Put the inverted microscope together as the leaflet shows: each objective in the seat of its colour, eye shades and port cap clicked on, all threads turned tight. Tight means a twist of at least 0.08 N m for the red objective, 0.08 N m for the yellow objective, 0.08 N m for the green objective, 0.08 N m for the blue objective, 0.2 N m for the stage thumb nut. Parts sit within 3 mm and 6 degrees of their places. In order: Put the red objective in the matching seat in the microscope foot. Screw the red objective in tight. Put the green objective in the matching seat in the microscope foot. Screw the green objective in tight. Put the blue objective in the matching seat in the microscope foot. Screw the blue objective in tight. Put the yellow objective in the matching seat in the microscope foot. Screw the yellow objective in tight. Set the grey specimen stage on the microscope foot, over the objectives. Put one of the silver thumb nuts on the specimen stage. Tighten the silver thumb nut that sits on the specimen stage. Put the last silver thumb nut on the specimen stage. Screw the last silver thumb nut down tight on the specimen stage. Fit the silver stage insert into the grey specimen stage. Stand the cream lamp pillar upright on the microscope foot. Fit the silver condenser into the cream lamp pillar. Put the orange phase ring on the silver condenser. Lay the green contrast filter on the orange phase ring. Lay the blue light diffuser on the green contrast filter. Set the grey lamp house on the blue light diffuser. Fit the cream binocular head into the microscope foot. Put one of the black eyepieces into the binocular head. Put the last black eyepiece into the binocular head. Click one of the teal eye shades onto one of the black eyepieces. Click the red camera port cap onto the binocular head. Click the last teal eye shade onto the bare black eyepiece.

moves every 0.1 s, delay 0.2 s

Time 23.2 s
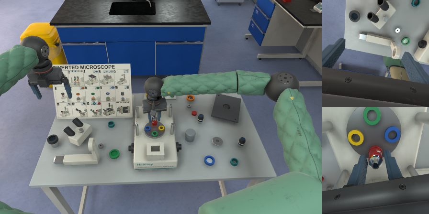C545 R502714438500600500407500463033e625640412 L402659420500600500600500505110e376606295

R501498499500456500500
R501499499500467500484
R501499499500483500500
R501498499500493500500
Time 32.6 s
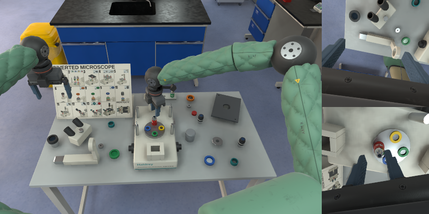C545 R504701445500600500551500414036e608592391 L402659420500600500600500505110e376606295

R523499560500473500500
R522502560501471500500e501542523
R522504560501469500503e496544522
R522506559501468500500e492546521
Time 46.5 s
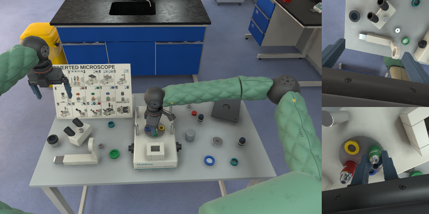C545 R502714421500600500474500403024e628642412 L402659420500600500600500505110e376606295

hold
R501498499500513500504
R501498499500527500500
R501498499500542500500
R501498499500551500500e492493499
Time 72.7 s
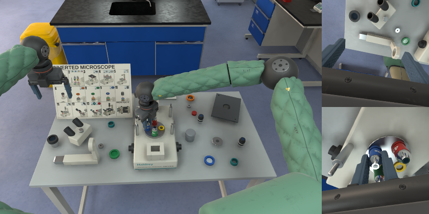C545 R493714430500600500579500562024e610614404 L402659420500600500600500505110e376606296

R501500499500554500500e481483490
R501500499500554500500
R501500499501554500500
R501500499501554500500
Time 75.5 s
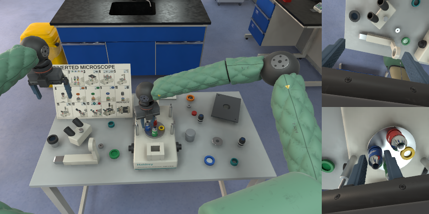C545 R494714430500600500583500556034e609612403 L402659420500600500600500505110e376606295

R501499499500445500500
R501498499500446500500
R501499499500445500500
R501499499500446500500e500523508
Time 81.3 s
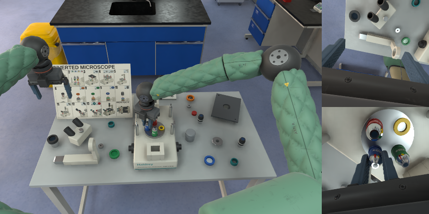C545 R493714429499600500567500426024e601598395 L402659420500600500600500505110e376606296

R502499500500552499500
R502499500500544499500
R502499500501533500510
R502499500501517500509
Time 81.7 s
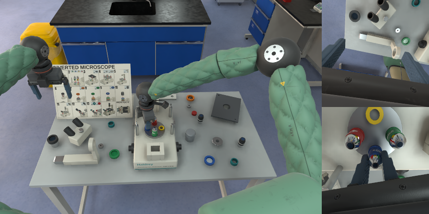C545 R493714429500600500510500401024e592589387 L402659420500600500600500505110e376606296

hold
R502498500500501499500
R501498499500498500500
R501498498500487500500
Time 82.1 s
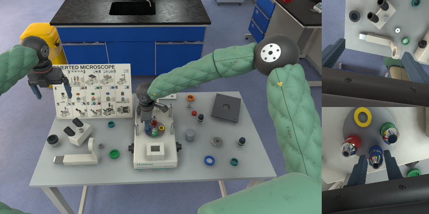C545 R494714430500600500495500400033e590587385 L402659420500600500600500505110e376606296

R501498498501474500500
R501499499500460500500
R501499499500451500500
R501499499500447500500
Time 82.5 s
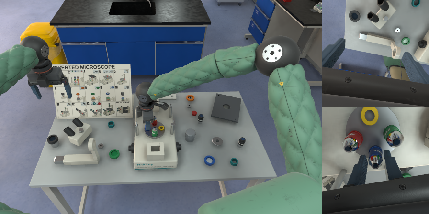C545 R493714429500600500529500404033e595591389 L402659420500600500600500505110e376606295

R501498499500444500500
R501498499500444500500
R501499499500445500500e510530518
R501499498500446500500
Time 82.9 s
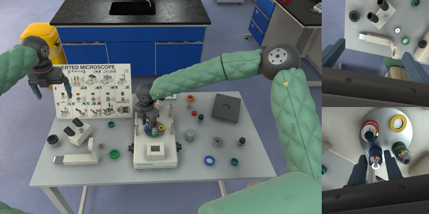C545 R494714430500600500588500453033e603602397 L402659420500600500600500505110e376606295

R501499499500446500500
R501499499500446500500
R501499499500446500500e505528513
R501498499500445500500
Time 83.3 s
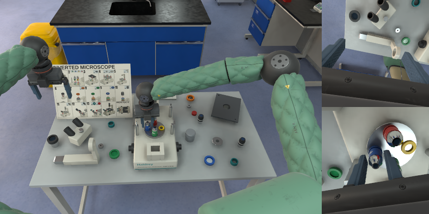C545 R493714430500600500595500530033e609612403 L402659420500600500600500505110e376606295

R501498499500445500500
R501499499500445500500e502526511
R501499499500446500500
R501498498500445500500
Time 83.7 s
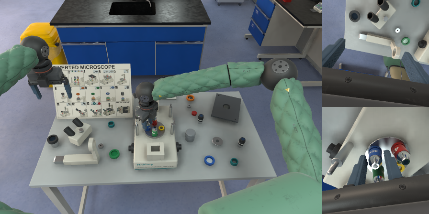C545 R494714430500600500546500589033e613620407 L402659420500600500600500505110e376606295

R501500499500446500500e500525508
R501499499500445500500
R501498499500444500500e498521506
R501498499500446500500
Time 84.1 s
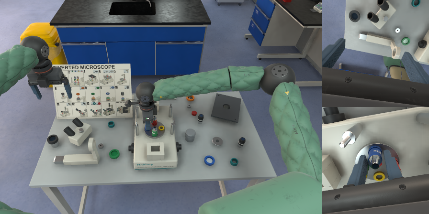C545 R493714430500600500468500595033e615628409 L402659420500600500600500505110e376606295

R501498499500446500500
R501499499500445500500e497519505
R501499499500445500500
R501499499500444500500
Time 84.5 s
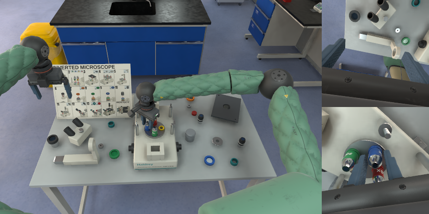C545 R494714430500600500410500544033e617634411 L402659420500600500600500505110e376606295

R501499499500446499500
R501499499500445499500e494517504
R501498499500445500500
R501498499500445500500e496515503
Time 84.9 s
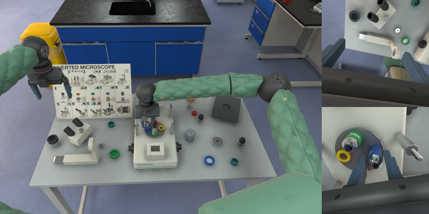C545 R493714430500600500406500466033e618640412 L402659420500600500600500505110e376606295

R501499498500448500500
R501498499500456500500
R502499499500468500484
R501499499500482500500e493506501
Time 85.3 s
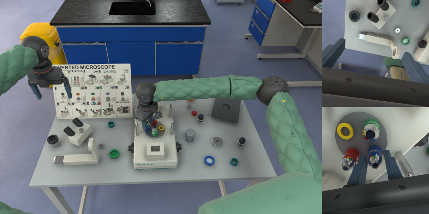C545 R493714429500600500452500412033e619645413 L402659420500600500600500505110e376606295

R501498499
hold
hold
hold
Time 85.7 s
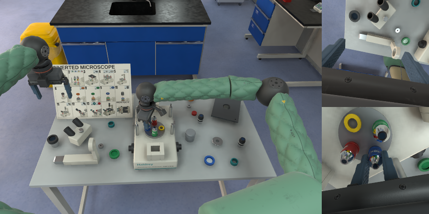C545 R494714429500600500467500406024e619645413 L402659420500600500600500505110e376606295

R501497499500513500504
R501497499500527500500
R501497499501541500500
R501497499501549500500e491494499
R501497499500553500500
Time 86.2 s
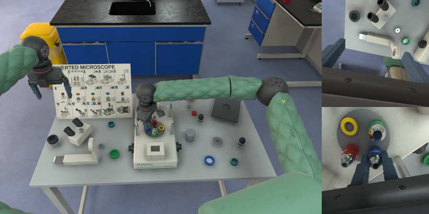C545 R494714429500600500444500417024e619644413 L402659420500600500600500505110e376606295

R501497499500555500500e492491498
R501497499501554500500
R501497499501555500500
R501497499500556500500e491489497
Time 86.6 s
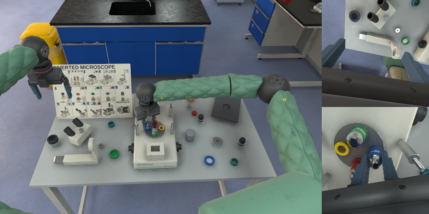C545 R494714429500600500402500479024e618639412 L402659420500600500600500505110e376606295

R501497499500555500500
R501497499501555500500
R501497499501555500500
R501497499500554500500e490489497
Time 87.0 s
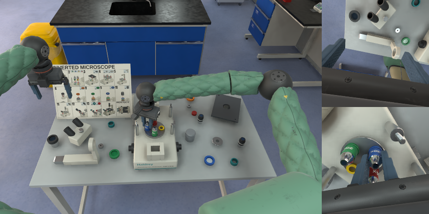C545 R494714429500600500417500556024e617633411 L402659420500600500600500505110e376606295

R501497499500555500500
R501497499501554500500
R501497499501556500500
R501497500501555500500e487486494
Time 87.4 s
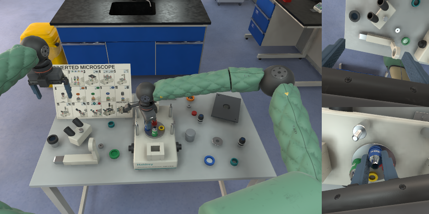C545 R494714429500600500481500598024e615626409 L402659420500600500600500505110e376606295

R501497500501554500500
R501497499501556500500
R501497500501554500500e485484493
R501497500500555500500
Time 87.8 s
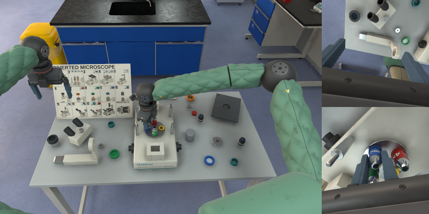C545 R494714429500600500557500582024e612619406 L402659420500600500600500505110e376606295

R501497499501556500500
R501497500501555500500e482482490
R501497499500555500500
R501497499500556500500
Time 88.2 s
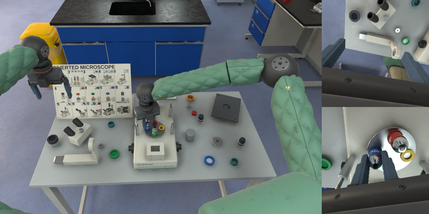C545 R494714429500600500599500516024e608610402 L402659420500600500600500505110e376606295

R501497500500555500500
R501497500501554500500e477481486
R501497500501555500500
R501497500500554500500
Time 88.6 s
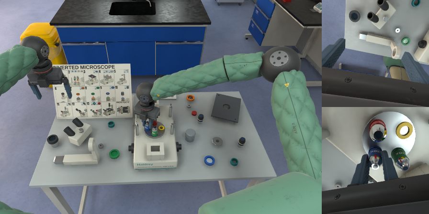C545 R493714429500600500580500440024e602600396 L402659420500600500600500505110e376606295

R501497500500553500500
R501497500501545499500
R501497500501532499510
R501497500500518500509
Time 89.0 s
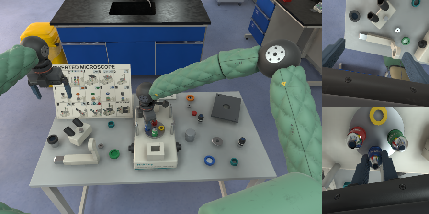C545 R493715429499600500517500401024e593590388 L402659420500600500600500505110e376606295

hold
hold
R502498498501497500500
R501498498501486500500
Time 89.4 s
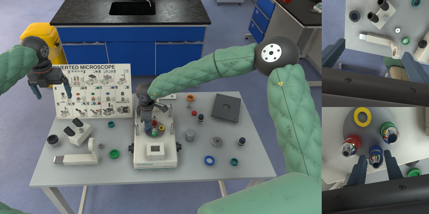C545 R493714430500600500494500400033e592589387 L402659420500600500600500505110e376606296

R501498498500473500500
R501499499500459500500
R502500500500449500500
R502500500500445500500
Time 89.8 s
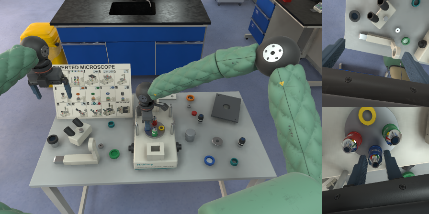C545 R493714429500600500521500402033e596593391 L402659420500600500600500505110e376606295

R501499499500443500500
R501498498500443500500
R501498498500444500500e507530517
R501499499500445500500
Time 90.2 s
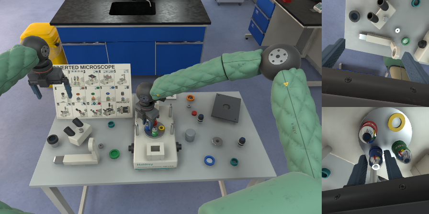C545 R493714430500600500585500448033e605604398 L402659420500600500600500505110e376606295

R501499499501444500500
R501499499500443500500
R501498499500443500500e504529513
R501499499500443500500
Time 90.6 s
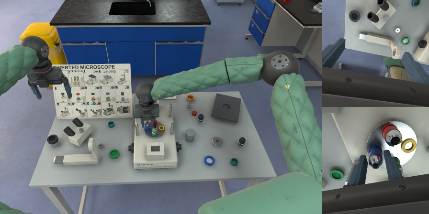C545 R493714430500600500597500526033e610613404 L402659420500600500600500505110e376606295

R501499499500443500500
R501499499500443500500e501526510
R501498499500445500500
R501498498500455500500
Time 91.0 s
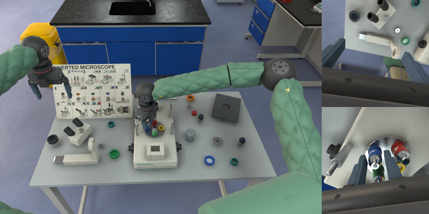C545 R494714430500600500536500593033e614622407 L402659420500600500600500505110e376606295

R501499499500467500484
R501499499500482500500
hold
hold
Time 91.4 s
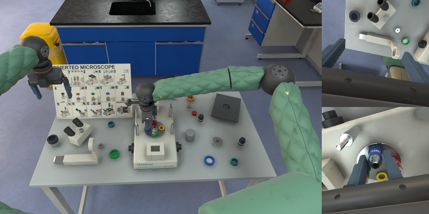C545 R494714430500600500488500599027e615627409 L402659420500600500600500505110e376606295

hold
hold
R501498499500512500504
R501498500500526501500e491495498
R501498500500540501500
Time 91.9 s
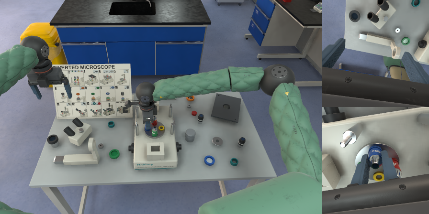C545 R494714429500600500493500600024e615627409 L402659420500600500600500505110e376606295

R501498500500549500500
R501498500500554500500
R501498500500554500500e486486494
R501498500500554500500
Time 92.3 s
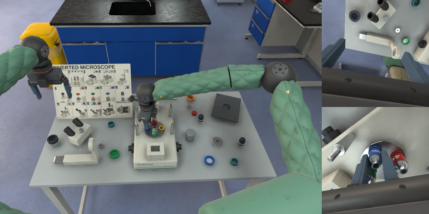C545 R494714429500600500546500589024e613621407 L402659420500600500600500505110e376606295

R501498500501554500500
R501498500501555500500
R501498500500555500500e482482490
R501498500500554500500
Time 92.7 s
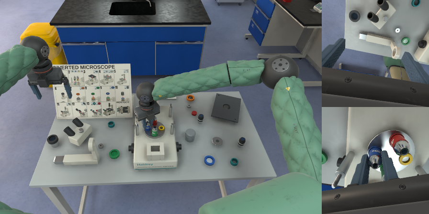C545 R494714429500600500595500530024e609612403 L402659420500600500600500505110e376606295

R501498500501554499500
R501498500501554499500
R501498500501552500500
R501498499500545500490
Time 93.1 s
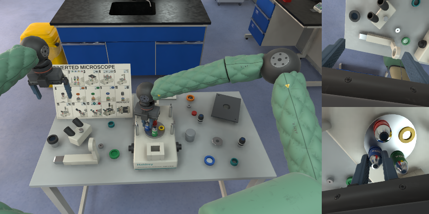C545 R493714429500600500589500455024e603602398 L402659420500600500600500505110e376606296

R501498499500533500500
R500498499500519500500
hold
R500498499500502501504
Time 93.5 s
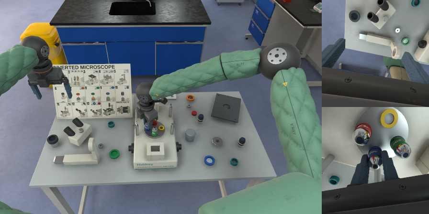C545 R494714430500600500551500414024e599597393 L402659420500600500600500505110e376606295

hold
hold
hold
hold
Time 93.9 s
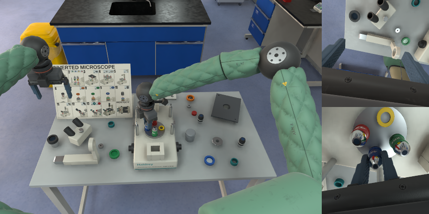C545 R494714430500600500549500413024e599596393 L402659420500600500600500505110e376606295

hold
R500498499500501500512
hold
R501498499
hold
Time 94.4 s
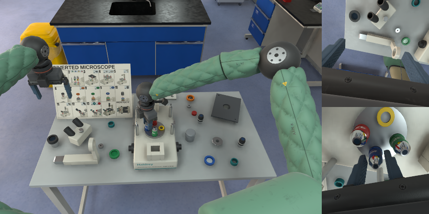C545 R493714430500600500548500413036e599596393 L402659420500600500600500505110e376606295

R502493499
R501484498
R502475499
R503470501501499500500
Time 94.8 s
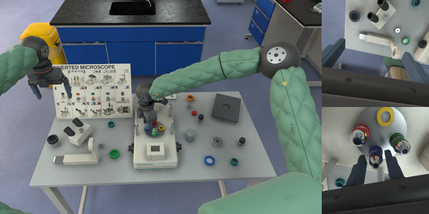C545 R494713430500600500548500412036e600595393 L402659420500600500600500505110e376606295

R508471510501497500500
R514476522501495500500
R520482537502491500500
R521487549503487499500
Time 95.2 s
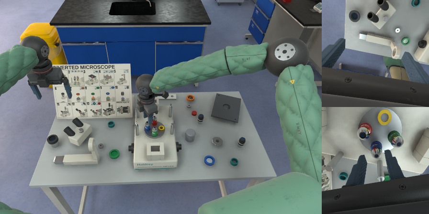C545 R495702432500600501551501414036e605592391 L402659420500600500600500505110e376606295

R519493556504484498500
R514499559505482498500e494528517
R507504559505480498500e487532518
R501507560506479497500
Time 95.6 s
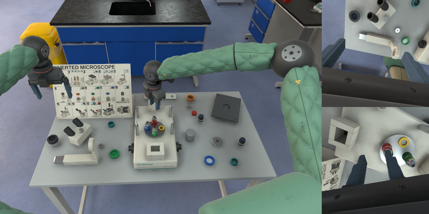C545 R504698453501600505566503425036e609599396 L402659420500600500600500505110e376606295

R495512558506479497500
R489516558506479497500
R484520554505481497500
R479522551505482496500
